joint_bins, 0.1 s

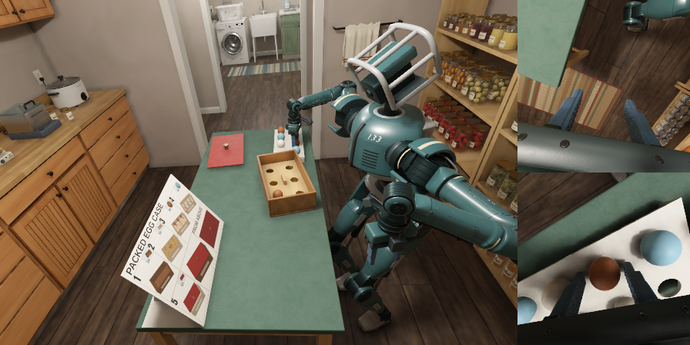R joints 94 126 -98 130 -95 87 -140, 186 -488 54, 0 0 -100, 58 82 0, 56. L joints 118 93 -96 129 -77 108 -61, 290 381 179, 0 0 -100, -99 15 0, 60. Torso joints 375. Base. Camera 685 765 839, -17 -79 -58, -95 29 -10

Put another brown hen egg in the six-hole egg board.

128 128 128 128 128 127 128 129 128 128 128 128 128 128 128 138 128 128 128 128
